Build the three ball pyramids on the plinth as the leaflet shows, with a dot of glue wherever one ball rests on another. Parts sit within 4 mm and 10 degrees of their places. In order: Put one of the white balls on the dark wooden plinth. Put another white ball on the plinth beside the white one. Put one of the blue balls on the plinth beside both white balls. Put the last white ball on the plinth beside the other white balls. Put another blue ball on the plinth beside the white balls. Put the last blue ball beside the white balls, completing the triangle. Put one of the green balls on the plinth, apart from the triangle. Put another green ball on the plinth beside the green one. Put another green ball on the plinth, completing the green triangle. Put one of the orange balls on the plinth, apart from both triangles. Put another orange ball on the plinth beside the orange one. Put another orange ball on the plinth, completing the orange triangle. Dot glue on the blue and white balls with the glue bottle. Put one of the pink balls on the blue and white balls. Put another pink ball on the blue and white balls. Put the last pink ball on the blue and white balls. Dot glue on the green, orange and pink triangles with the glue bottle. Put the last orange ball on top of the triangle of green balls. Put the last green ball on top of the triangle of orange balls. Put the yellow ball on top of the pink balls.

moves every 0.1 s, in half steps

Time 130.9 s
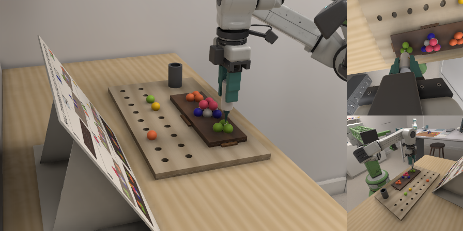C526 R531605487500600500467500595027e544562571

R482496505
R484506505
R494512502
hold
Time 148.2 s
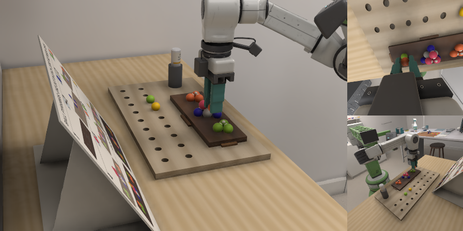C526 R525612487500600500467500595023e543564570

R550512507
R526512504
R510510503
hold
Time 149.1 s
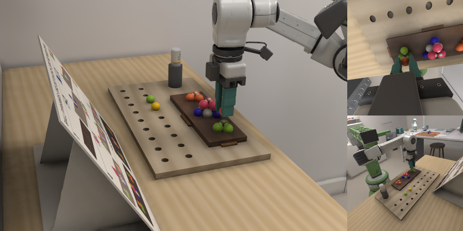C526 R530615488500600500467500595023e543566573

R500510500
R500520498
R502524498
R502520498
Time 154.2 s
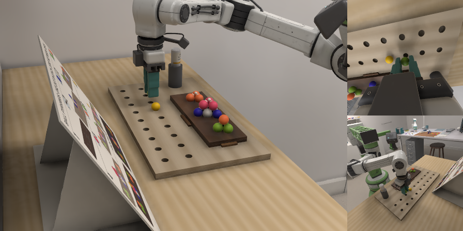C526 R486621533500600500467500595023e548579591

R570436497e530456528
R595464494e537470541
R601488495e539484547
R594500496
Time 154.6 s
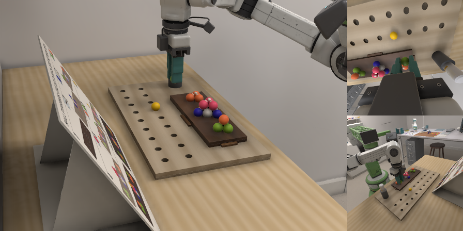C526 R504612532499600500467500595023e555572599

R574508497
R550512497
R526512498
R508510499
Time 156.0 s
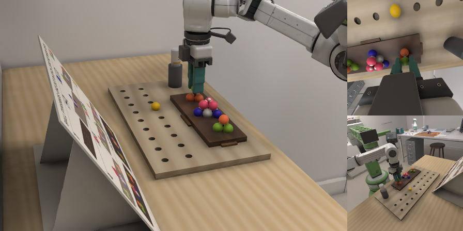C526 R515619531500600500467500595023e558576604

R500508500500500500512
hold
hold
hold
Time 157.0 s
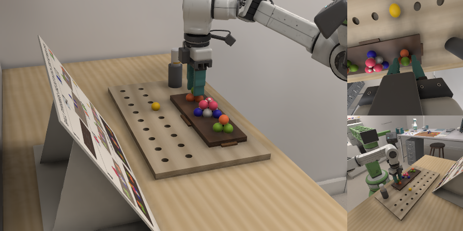C526 R515620531500600500467500595035e558576604

R469462490e488476475
R435464476e471476452
R414480466
R406496466
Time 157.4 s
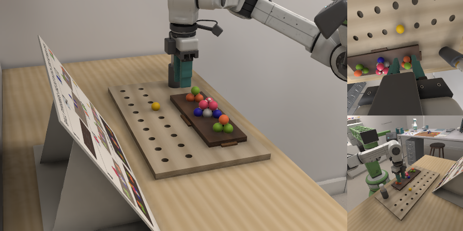C526 R504613527501600500467500595035e553572596

R414516470
R431530475
R459536485
R480534493
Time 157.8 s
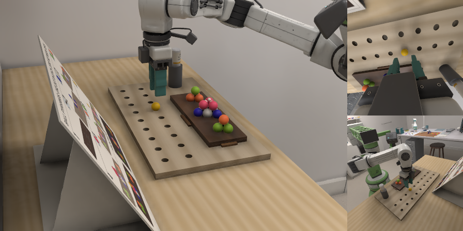C526 R489618522501600500467500595035e545577585

R494522498e498506500
R498512500
hold
R500502500
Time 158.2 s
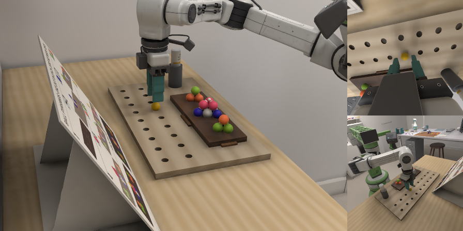C526 R488621522500600500467500595035e545578585

hold
hold
hold
R502512498
R502524498
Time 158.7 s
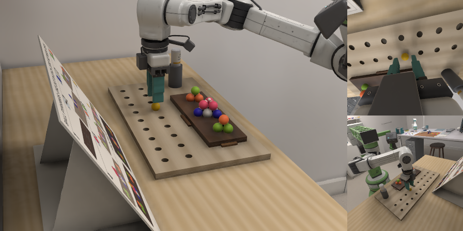C526 R489622522500600500467500595035e545578585

R502530498
R500526500500500500485
R500520500
R500512500
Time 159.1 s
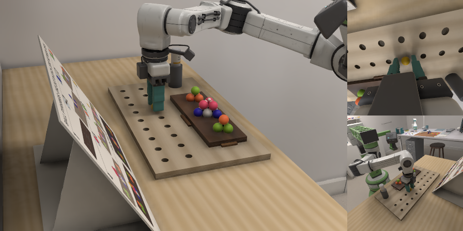C526 R489628522500600500467500595032e544582586

hold
hold
hold
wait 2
R502484500
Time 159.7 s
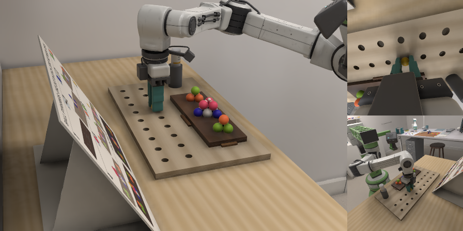C526 R489628522500600500467500595023e544582586

R502466498
R508436499e507458492
R520416493
R545414485
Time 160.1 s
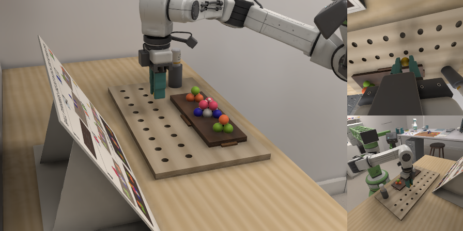C526 R491616521500600500467500594023e545575585

R568432476
R588460472
R598484468e519474517
R594500468e517478515
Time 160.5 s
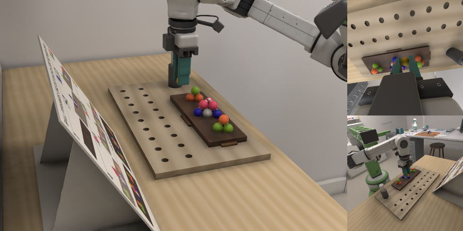C526 R508607515500600500467500595023e549568588

R584506472
R564510478
R543512485
R522512493
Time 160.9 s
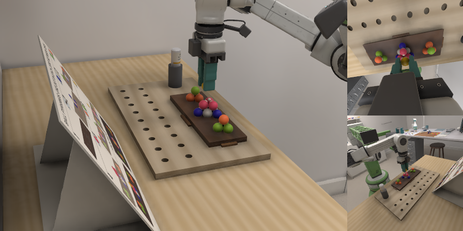C526 R521609510500600500467500595023e551566589

R508508499
R502504500
hold
R500500500
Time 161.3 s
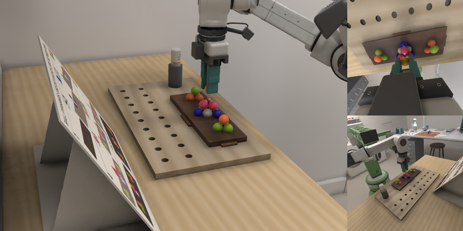C526 R523610510500600500467500595023e551566590

hold
hold
R500510500
R502520498
R502524498
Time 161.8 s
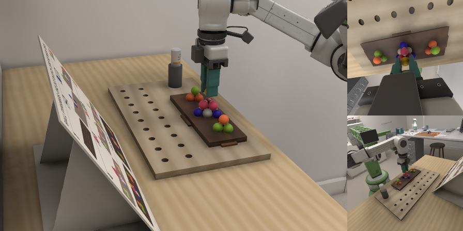C526 R523613510500600500467500595023e551568590

R500520500
R500516500
R500508500500500500512
R500504500
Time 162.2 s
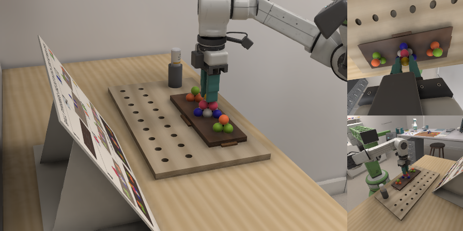C526 R523616510500600500467500595023e550570590

hold
hold
hold
hold
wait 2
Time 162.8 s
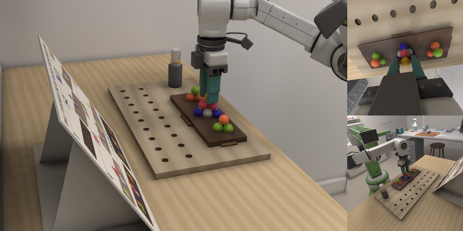C526 R523616510500600500467500595035e550570590

R500484500
R500466500
R496438500e511464491
R490420497500500500539e511454483
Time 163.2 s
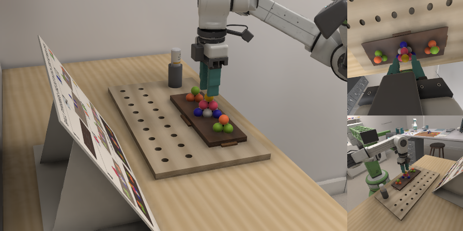C526 R522609510500600500467500595035e551566589

R480416493
R469430488500500500540
R469452488500500500540
R476470492500500500540
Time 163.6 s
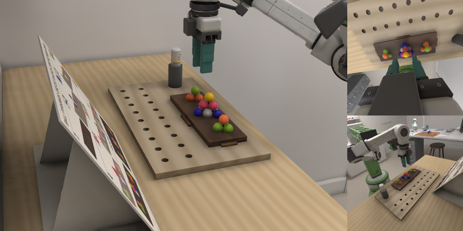C526 R517594508500600500467500594042e551559583

R486484497500500500540
R492492497500500500540
R498498498500500502533
hold
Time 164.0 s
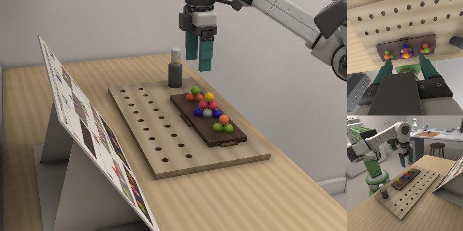C526 R515592507500600500467500594078e550559581

hold
hold
R500498500
hold
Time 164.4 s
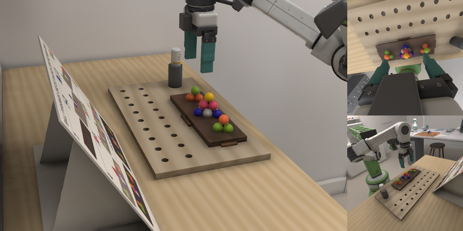C526 R515592507500600500467500595093e550559581

hold
hold
hold
hold
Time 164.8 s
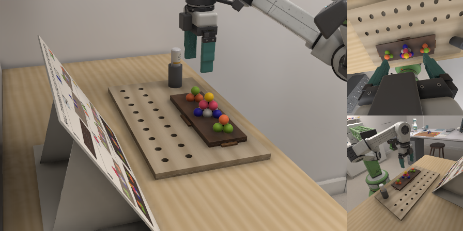C526 R515592507500600500467500594093e550559581

hold
hold
hold
hold
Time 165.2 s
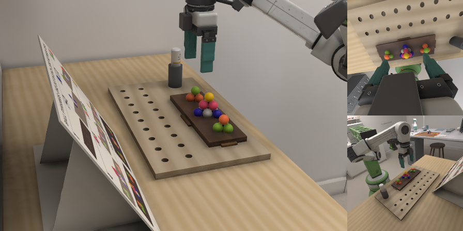C526 R515592507500600500467500594093e550559581

done
